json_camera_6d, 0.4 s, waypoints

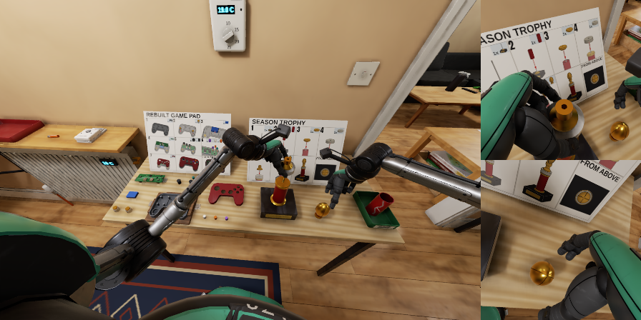R 323 133 570, -17 90 40, 39 -31 87, 82, tips 15 -2 125, 24 95 125, 6 95 125, -10 40 66, -21 39 60. L 148 21 522, 57 69 44, -29 67 -69, 34, tips 15 -13 124, 15 -79 125, 6 -45 63, -10 -43 56, -22 -42 51. Base. Camera 627, -1 -72 -70
{"right": {"position": [0.323, 0.133, 0.570], "rotation": [-0.905, -0.302, 0.300, 0.390, -0.307, 0.868], "gripper": 0.082, "thumb": [0.015, -0.002, 0.125], "index": [0.024, 0.095, 0.125], "middle": [0.006, 0.095, 0.125], "ring": [-0.010, 0.040, 0.066], "little": [-0.021, 0.039, 0.060]}, "left": {"position": [0.148, 0.021, 0.522], "rotation": [0.767, -0.269, -0.583, -0.287, 0.668, -0.686], "gripper": 0.034, "thumb": [0.015, -0.013, 0.124], "index": [0.015, -0.079, 0.125], "middle": [0.006, -0.045, 0.063], "ring": [-0.010, -0.043, 0.056], "little": [-0.022, -0.042, 0.051]}, "base": [0.000, 0.000, 0.000]}

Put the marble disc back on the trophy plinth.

{"right": {"position": [0.323, 0.132, 0.569], "rotation": [-0.905, -0.302, 0.299, 0.390, -0.308, 0.868], "gripper": 0.082, "thumb": [0.015, -0.002, 0.125], "index": [0.024, 0.095, 0.125], "middle": [0.006, 0.096, 0.125], "ring": [-0.010, 0.040, 0.066], "little": [-0.021, 0.039, 0.059]}, "left": {"position": [0.152, 0.023, 0.523], "rotation": [0.767, -0.269, -0.583, -0.287, 0.669, -0.686], "gripper": 0.019, "thumb": [0.016, -0.028, 0.122], "index": [0.016, -0.063, 0.123], "middle": [0.006, -0.045, 0.063], "ring": [-0.011, -0.042, 0.056], "little": [-0.022, -0.042, 0.051]}, "base": [0.000, 0.000, 0.000]}
